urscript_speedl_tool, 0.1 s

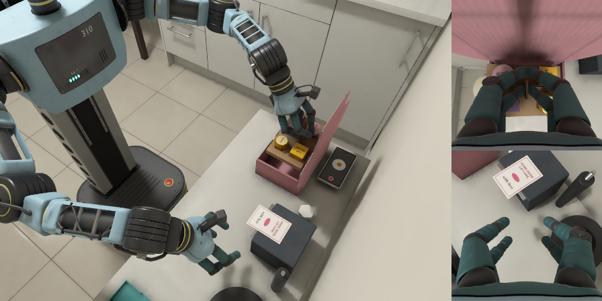R -18 653 237, 54 82 19, 34 -1 -94, 52, tips 19 -34 131, 19 34 131, -19 34 131, -19 -34 131. L 194 613 521, 47 82 -33, -58 0 -82, 0, tips 19 7 130, 19 -6 130, -19 -9 131, -19 8 131. Base. Camera 755, -2 80 60, 100 2 0

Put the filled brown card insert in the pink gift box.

speedl(in_tool([0.000, 0.000, 0.000, 0.00, 0.00, 0.00]), a=5) # right
rq_move(136) # right
set_thumb([0.000, 0.000, 0.000]) # right
set_index([0.000, 0.000, 0.000]) # right
set_middle([0.000, 0.000, 0.000]) # right
set_ring([0.000, 0.000, 0.000]) # right
speedl(in_tool([-0.078, 0.002, 0.132, 0.00, 0.00, 0.00]), a=5) # left
rq_move(255) # left
set_thumb([0.000, 0.000, 0.000]) # left
set_index([0.000, 0.000, 0.000]) # left
set_middle([0.000, 0.000, 0.000]) # left
set_ring([0.000, 0.000, 0.000]) # left
set_base([0.000, 0.000, 0.00])
